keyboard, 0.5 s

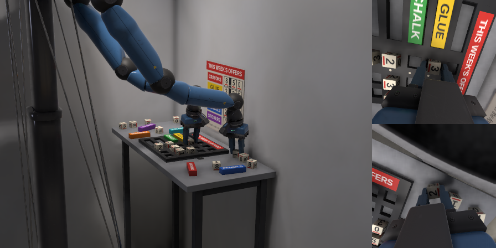R 218 634 2013, 11 98 19, 87 0 -49, 29. L 23 629 2152, -9 98 20, 90 0 43, 39. Base. Camera 663, 0 25 97, 100 -1 0

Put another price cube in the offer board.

R> a13 r51 w7 e6 j1 x5 L> a15 r44 w27 e1
